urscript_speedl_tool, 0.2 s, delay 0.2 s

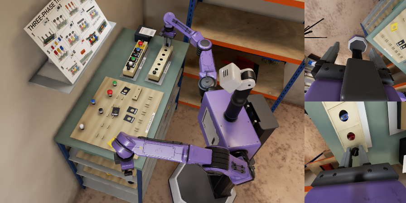R 146 1310 1469, 1 99 -11, -88 6 47, 24. L -77 1077 443, 0 100 0, -18 0 98, 94. Base. Camera 1397, 2 81 59, 100 -3 0

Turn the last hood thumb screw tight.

speedl(in_tool([0.000, 0.000, 0.000, 0.00, 0.00, 0.00]), a=5) # right
rq_move(213) # right
speedl(in_tool([0.000, 0.000, 0.000, 0.00, 0.00, 0.00]), a=5) # left
rq_move(0) # left
set_base([0.000, 0.000, 0.00])
